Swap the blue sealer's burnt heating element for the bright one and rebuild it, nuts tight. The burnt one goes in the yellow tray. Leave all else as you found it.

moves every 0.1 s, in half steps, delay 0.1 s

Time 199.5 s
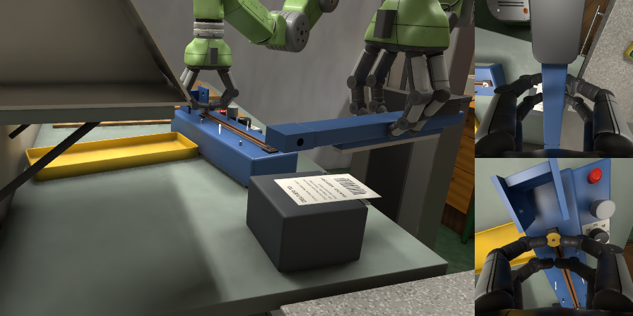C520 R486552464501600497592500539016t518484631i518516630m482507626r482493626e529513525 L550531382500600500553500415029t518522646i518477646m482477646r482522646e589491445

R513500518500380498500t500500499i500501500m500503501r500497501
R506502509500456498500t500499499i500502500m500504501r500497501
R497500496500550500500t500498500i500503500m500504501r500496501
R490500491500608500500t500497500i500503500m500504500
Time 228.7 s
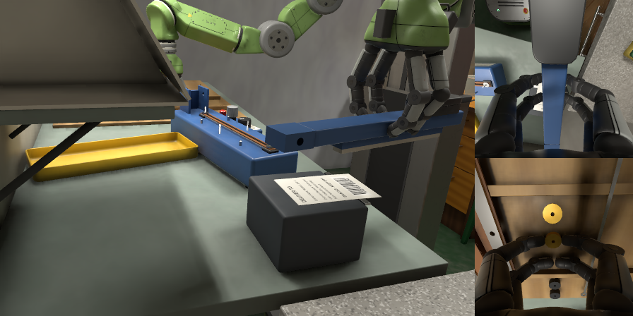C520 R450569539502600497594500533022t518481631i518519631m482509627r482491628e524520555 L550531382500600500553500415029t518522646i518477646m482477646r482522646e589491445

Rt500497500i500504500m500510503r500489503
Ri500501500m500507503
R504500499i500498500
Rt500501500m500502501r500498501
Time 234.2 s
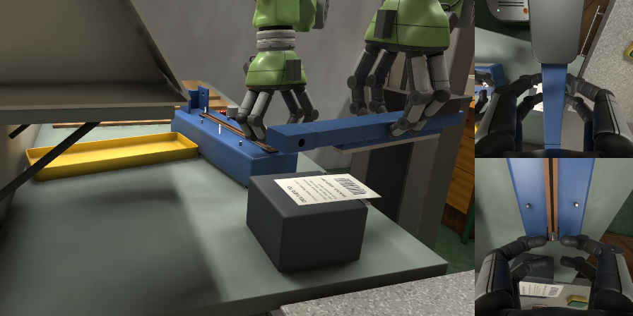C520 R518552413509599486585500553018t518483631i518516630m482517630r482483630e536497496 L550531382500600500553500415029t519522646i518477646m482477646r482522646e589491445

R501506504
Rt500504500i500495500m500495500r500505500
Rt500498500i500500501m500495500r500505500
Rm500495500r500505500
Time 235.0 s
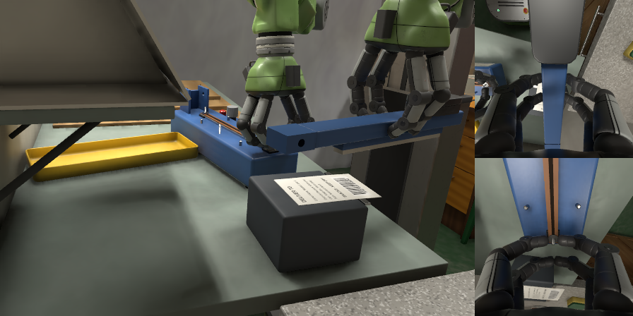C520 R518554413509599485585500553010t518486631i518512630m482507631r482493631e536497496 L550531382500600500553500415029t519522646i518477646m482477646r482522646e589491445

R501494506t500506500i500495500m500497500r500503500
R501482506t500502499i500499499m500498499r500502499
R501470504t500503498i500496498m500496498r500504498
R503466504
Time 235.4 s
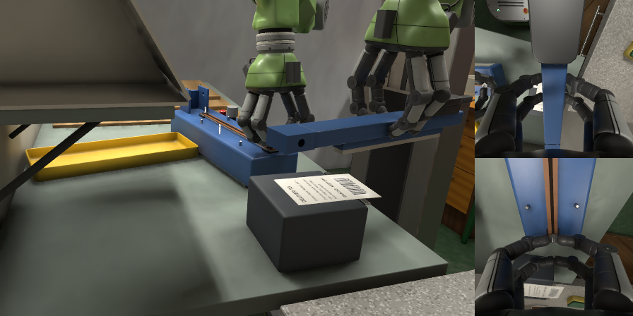C520 R518551413509599485585500553009t518488631i518512631m482507631r482493631e536498496 L550531382500600500553500415029t519522646i518477646m482477646r482522646e589491445

R503470504t500504498i500494497m500495498r500505498
R503480504
hold
hold
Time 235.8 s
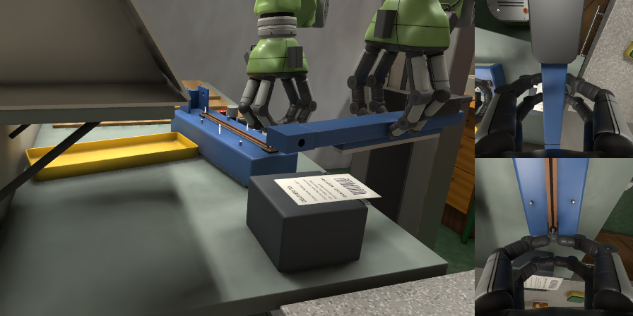C520 R518547413509598485585500553009t518488631i518512631m482506631r482494631e536496496 L550531382500600500553500415029t519522646i518477646m482477646r482522646e589491445

hold
R487494520
R472490539500502498500
R451486563500504498500
R438482579500504500500
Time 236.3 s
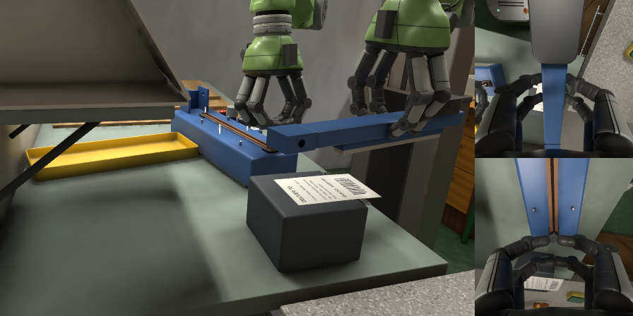C520 R515546418510598485585500552009t518488631i518512631m482506631r482494631e533500500 L550531382500600500553500415029t519522646i518477646m482477646r482522646e589491445

R426480591500506500500
R422480596502506500500
R421478600502506500500
R421478600502506500500
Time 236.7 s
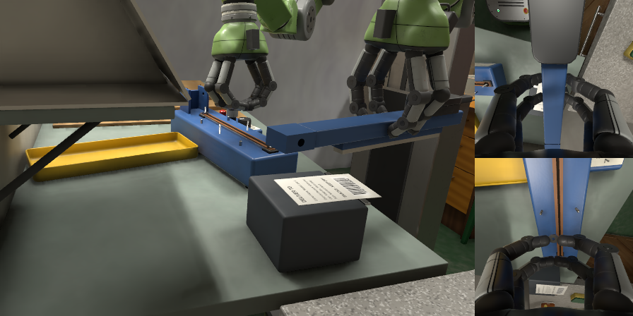C520 R501542434509598484587500549009t518488631i518512631m482506631r482494631e529505509 L550531382500600500553500415029t519522646i518477646m482477646r482522646e589491445

R421480598502506500500
R421482598502506500500
R419486600502506500500
R419490600502506500500
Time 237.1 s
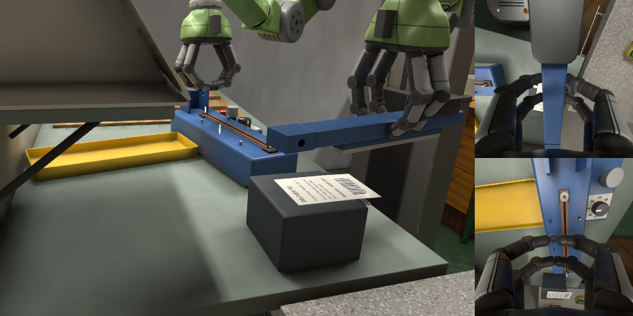C520 R485538453508598483589500545009t518488631i518512631m482506631r482494631e524507520 L550531382500600500553500415029t519522646i518477646m482477646r482522646e589491445

R419496600502506500500
R419498600502506502500
R419498600502508502500
R421502598502508500500
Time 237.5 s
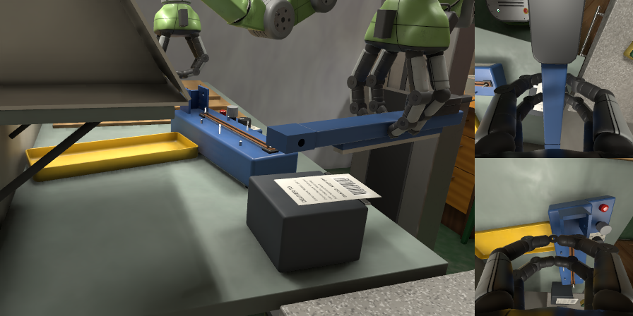C520 R466537476507598484591500540009t518488631i518512631m482506631r482494631e516505532 L550531382500600500553500415029t519522646i518477646m482477646r482522646e589491445

R426520593500506500500
R433542586500504502500
R440566577500504502500
R446582570500506502500
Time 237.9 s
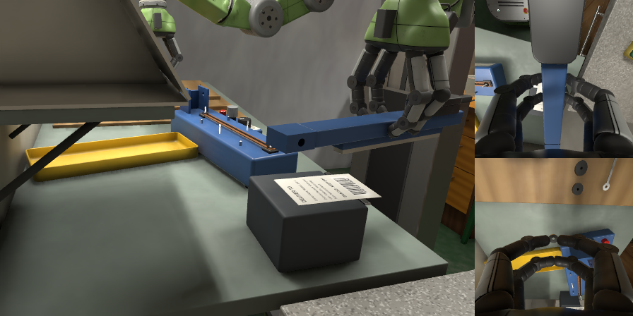C520 R452542492507598483593500537009t518488631i518512631m482506631r482494631e512506537 L550531382500600500553500415029t519522646i518477646m482477646r482522646e589491445

R455584558
R463576549500504502500
R477564532
R491554518
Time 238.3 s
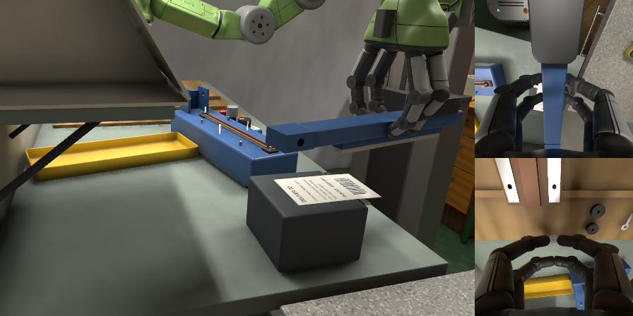C520 R442558505507598483594499534009t518488631i518512631m482506631r482494631e508511543 L550531382500600500553500415029t519522646i518477646m482477646r482522646e589491445

R497540507
R500526502t500503498i500496498m500496498r500504498
R502514502t500501499i500499499m500499499r500501499
Rt500499500i500501500m500501500r500499500
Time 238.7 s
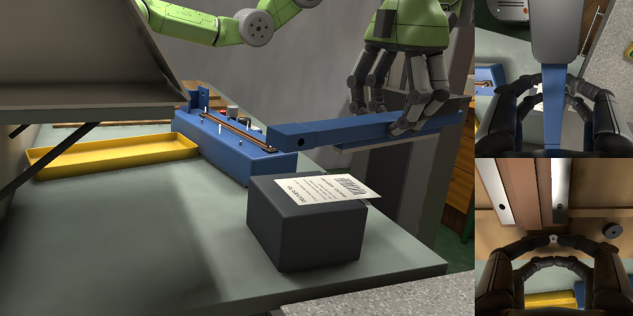C520 R440567507506598483594499534009t518488631i518512631m482506631r482494631e508513544 L550531382500600500553500415029t519522646i518477646m482477646r482522646e589491445

R502500502t500498500m500501500r500499500
Rt500497500i500502500m500502500r500498500
Rt500494500i500506500m500509500r500491500
Rt500494500i500506500m500511500r500489500
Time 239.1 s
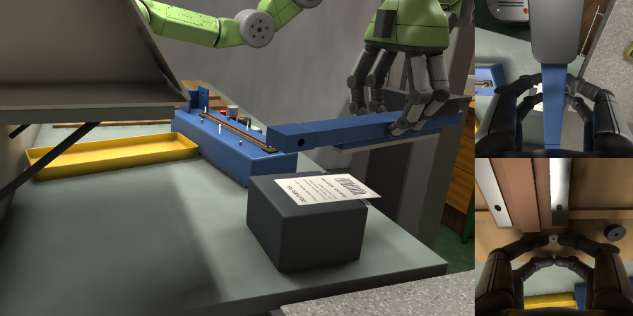C520 R440568507506598484594500534012t518486631i518513631m482508631r482492631e509513544 L550531382500600500553500415029t519522646i518477646m482477646r482522646e589491445

Ri500504500
Ri500501500
hold
hold
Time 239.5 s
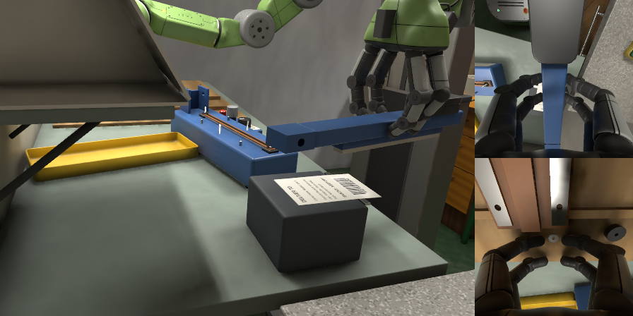C520 R440568507506598484594500534022t518480631i518518631m482518631r482482631e509513544 L550531382500600500553500415029t519522646i518477646m482477646r482522646e589491445

hold
R502500500t500502500
Rm500500499 Lt499467483i501546473m501546472r501454471
hold
Rt500501500
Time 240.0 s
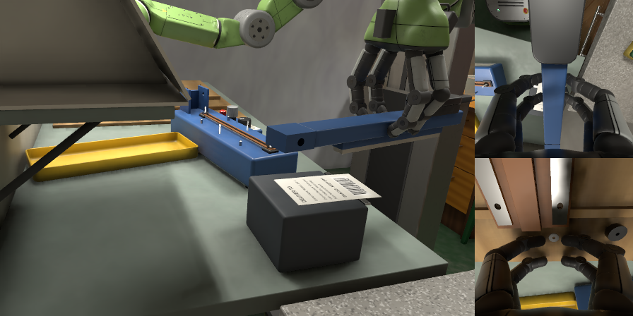C520 R440569506506598484594500534021t518481631i518518631m482518631r482481631e509513544 L550531382500600500553500415029t518522646i518477646m482477646r482522646e589491445

hold
R502486502t500501499i500498499m500498499r500503498
R504466501t500502499i500496499m500497499r500504498
R515440492m500497499r500504498
R532420474502496500500
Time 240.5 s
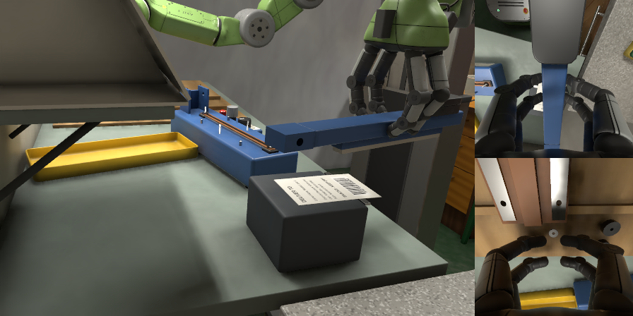C520 R441564506506598483594500534017t518483630i518516630m482517630r482484630e509513544 L550531382500600500553500415029t518522646i518477646m482477646r482522646e589491445

R548406460504494499500t500500501i500502501m500501501r500498501
R558398448504492501500t500499501
R569408438504490501500
R578428429504488499500i500501500
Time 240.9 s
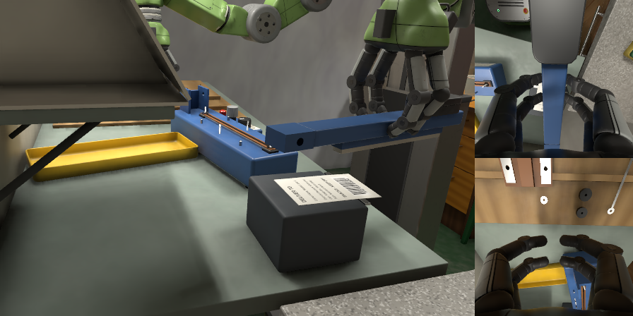C520 R450545497505599486593501537017t518483631i518517631m482517630r482483630e512509540 L550531382500600500553500415029t518522646i518477646m482477646r482522646e589491445

R585454423506488499500
R592478418506486501500
R599492413506486501500
R599498413504486501500
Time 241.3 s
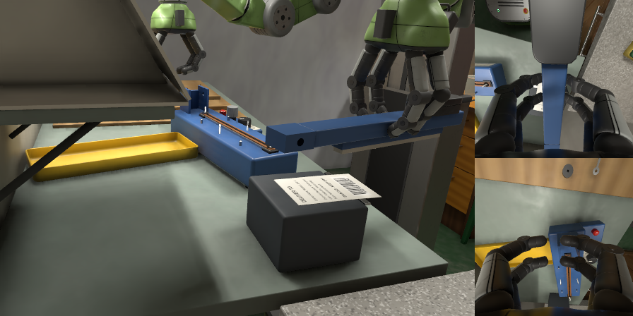C520 R468537481504599490589500546018t518483631i518517631m482517630r482483630e519505533 L550531382500600500553500415029t518522646i518477646m482477646r482522646e589491445

R587502423504488501500
R568510442502492500500
R546520462500494500500
R525532482500496500500
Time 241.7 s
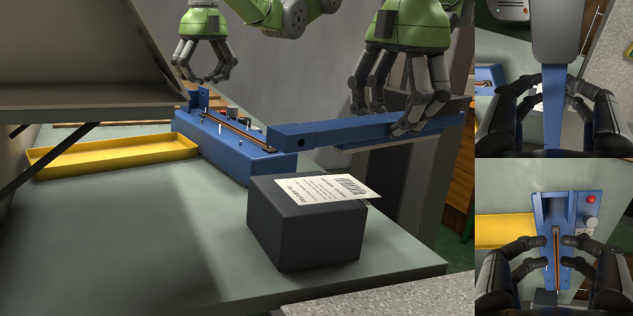C520 R484539466504600494585500552018t518483631i518517631m482517630r482483630e526505526 L550531382500600500553500415029t518522646i518477646m482477646r482522646e589491445

R512538496
R504532501
R501522504
R501510504
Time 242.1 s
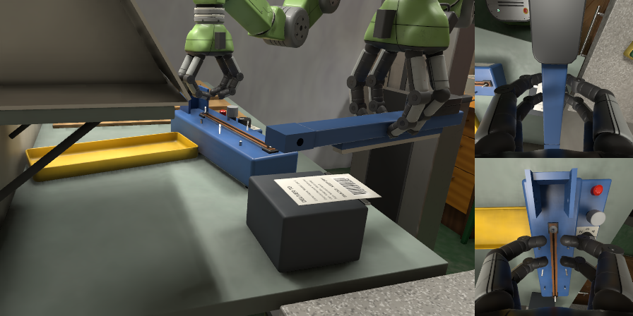C520 R486546464504600494585500553018t518483631i518517631m482517630r482483630e528510525 L550531382500600500553500415029t518522646i518477646m482477646r482522646e589491445

R501502504
hold
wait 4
R501498504
hold
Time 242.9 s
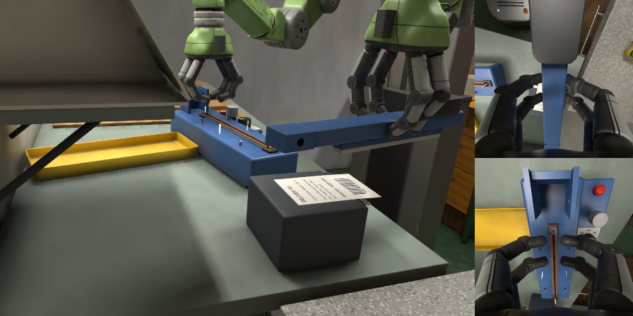C520 R486547464504600494585500553018t518483631i518517631m482517630r482483630e528511525 L550531382500600500553500415029t518522646i518477646m482477646r482522646e589491445

hold
R501498504
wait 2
R501476504
R501456504
R501450504
R503464504
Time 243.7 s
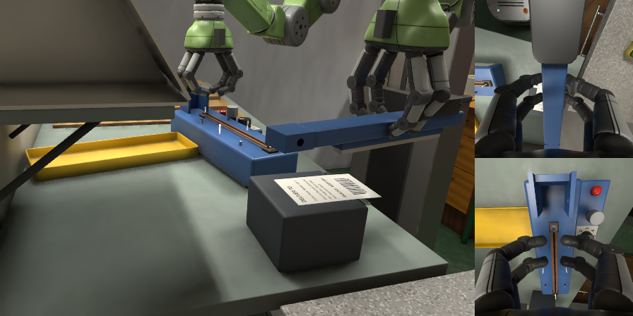C520 R486542464504600494585500553018t518483631i518517631m482517630r482483630e528509525 L550531382500600500553500415029t518522646i518477646m482477646r482522646e589491445

R503490504
R503522504
R501540504
R501542504
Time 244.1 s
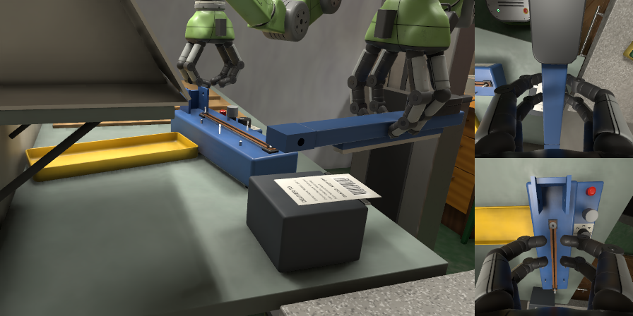C520 R487540464504600494585500553018t518483631i518517631m482517630r482483630e528507525 L550531382500600500553500415029t518522646i518477646m482477646r482522646e589491445

R501544504
R501544504
R501534504
R501526504t500503500i500497500m500497500r500503500
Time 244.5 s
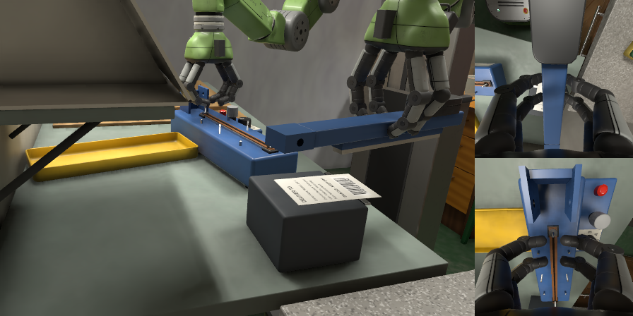C520 R486550464504600494585500553018t518483631i518517631m482517630r482483630e529513525 L550531382500600500553500415029t518522646i518477646m482477646r482522646e589491445

R501514504t500506500i500495500m500495500r500505500
R501506504
Rt500504500i500495500m500495500r500505500
Rt500498500i500495500m500495500r500505500
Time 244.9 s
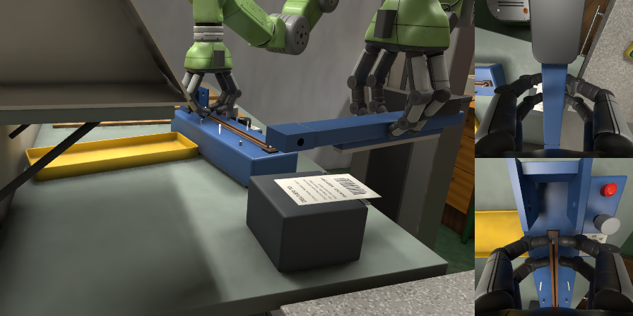C520 R486554464504600494585500553010t518488631i518513631m482513631r482487630e529515526 L550531382500600500553500415029t518522646i518477646m482477646r482522646e589491445

Ri500500499m500495500r500505500
Ri500500499m500495500r500505500
Rm500495500r500505500
Rt500502499i500497499m500499499r500501499
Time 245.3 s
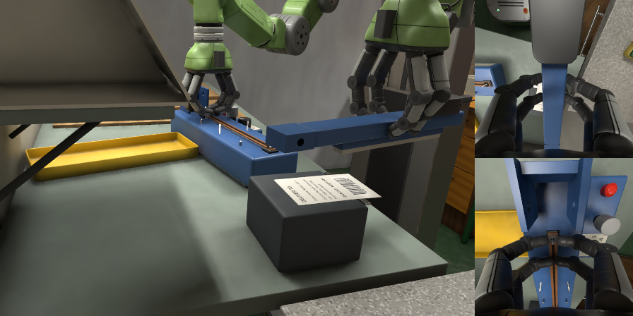C520 R486554464504600494585500553010t518486631i518512630m482508631r482492631e529515526 L550531382500600500553500415029t518522646i518477646m482477646r482522646e589491445

Rt500504498i500494498m500497497r500503497
R501496504t500506500i500496501m500497500r500503500
R503482504t500502499i500498499m500497499r500502499
R503470504t500503498i500496497m500496498r500504498
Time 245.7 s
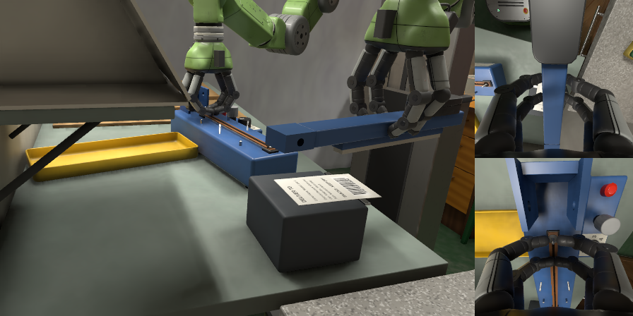C520 R486554464504600494585500553009t518487632i518512632m482506631r482493631e529515526 L550531382500600500553500415029t518522646i518477646m482477646r482522646e589491445

R500466502
R500472502t500504498i500495497m500495498r500505498
R501482504
hold
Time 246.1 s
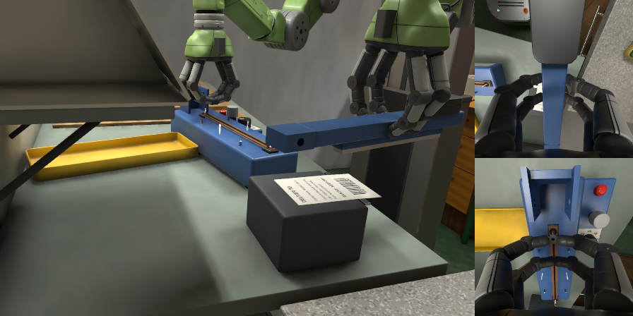C520 R486548464504600494585500553009t518487631i518512631m482506631r482494630e528512525 L550531382500600500553500415029t518522646i518477646m482477646r482522646e589491445

hold
hold
R500478502
R499458504
R486448514
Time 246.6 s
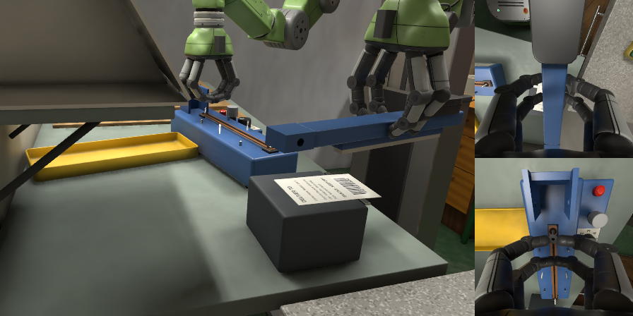C520 R486546464504600494585500553009t518487631i518512631m482506631r482494631e528511525 L550531382500600500553500415029t518522646i518477646m482477646r482522646e589491445

R470456527500502500500
R444472544500506500500
R422488557500510500500
R408496568500510500500
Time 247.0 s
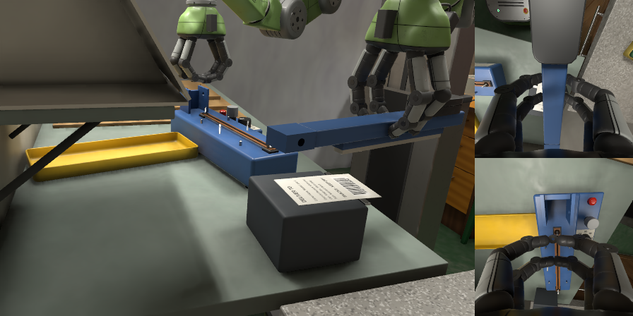C520 R480537468504600494586500551009t518487631i518512631m482506631r482494631e525505526 L550531382500600500553500415029t518522646i518477646m482477646r482522646e589491445

R400498571500510500500
R398502573500512502500
R402508573500512502500
R410528567500510502500
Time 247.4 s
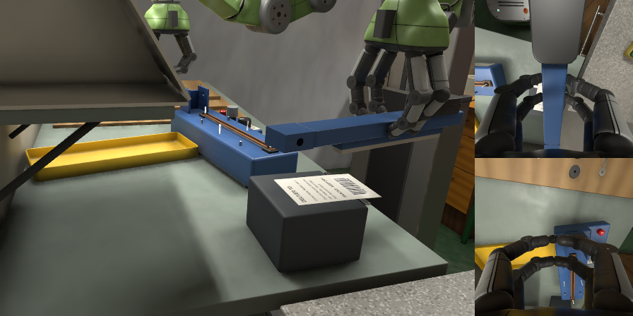C520 R457538484503600494590500543009t518487631i518512631m482506631r482494631e512503531 L550531382500600500553500415029t518522646i518477646m482477646r482522646e589491445

R417550562500510502500
R424570557500510502500
R427580552498508502500
R438580544498508502500
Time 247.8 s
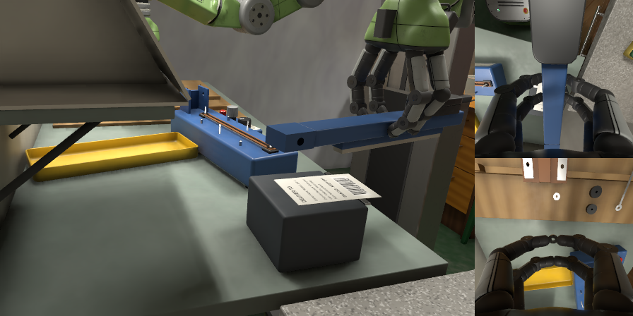C520 R442547495504600494592499538009t518487631i518512631m482506631r482494631e505504534 L550531382500600500553500415029t518522646i518477646m482477646r482522646e589491445

R449570537
R468560526501504504500
R484550515
R497538507499502504500
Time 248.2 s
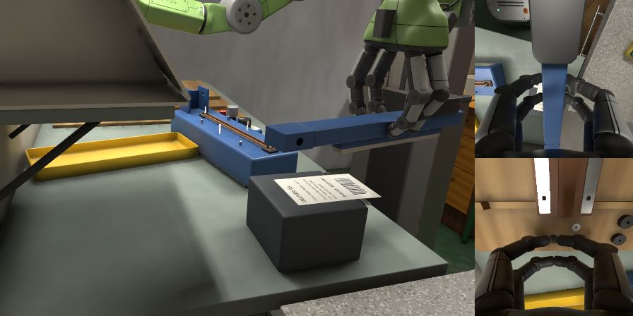C520 R430562503504600494594499534008t518488631i518512631m482506631r482494631e499504537 L550531382500600500553500415029t518522646i518477646m482477646r482522646e589491445

R500526502t500503498i500496498m500496498r500504498
R502516502t500501499i500499499m500499499r500501499
Rt500499500i500501500m500501500r500499500
R504500501500500500500t500498500m500501500r500499500
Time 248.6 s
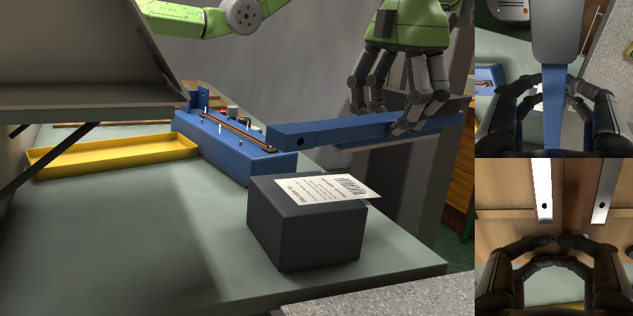C520 R429569503502600493594500534008t518488631i518512631m482506631r482494631e500505537 L550531382500600500553500415029t518522646i518477646m482477646r482522646e589491445

Rt500497500i500503500m500502500r500498500
R502498502t500494500i500506500m500510500r500491500
Ri500507500m500511500r500490500
Rt500497499i500504500m500509499
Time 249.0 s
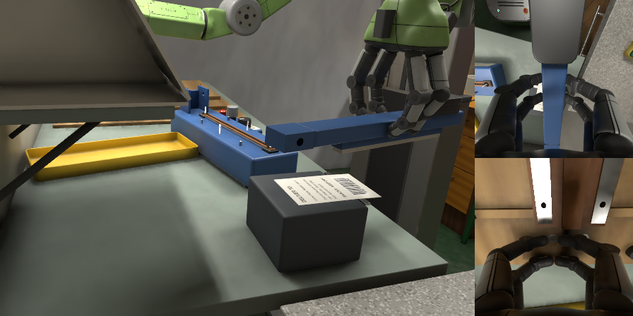C520 R429569503502600494594500534014t518484631i518514631m482509631r482490631e500505537 L550531382500600500553500415029t518522646i518477646m482477646r482522646e589491445

hold
Rt500501500
hold
hold
R504498501r500500499
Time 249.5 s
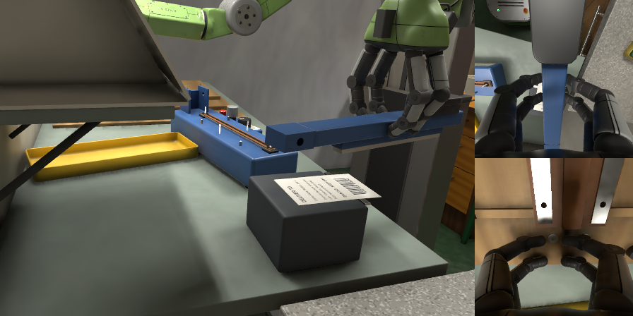C520 R429569503502600494594500534020t518482631i518518631m482518630r482482631e500505537 L550531382500600500553500415029t518522646i518477646m482477646r482522646e589491445

hold
hold
hold
R504476499t500505500i500495500m500495500r500505500
R508452497
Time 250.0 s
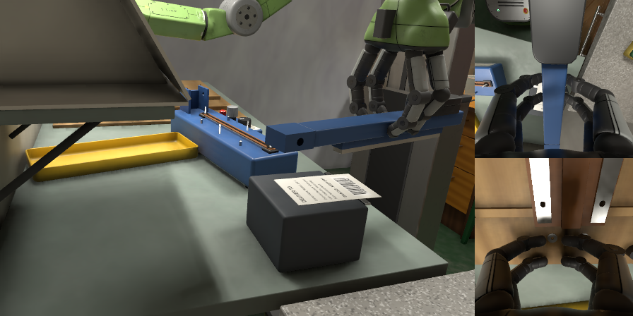C520 R430569503502600494594500534020t518482631i518518631m482518630r482482630e500505537 L550531382500600500553500415029t518522646i518477646m482477646r482522646e589491445

R526428484500498500500i500495500
R547418468502494500500t500503500i500495500m500495500r500504500
R566408455502492500500t500500499i500498499m500498499r500502499
R576408447502492500500t500501498i500497498m500497498r500504498
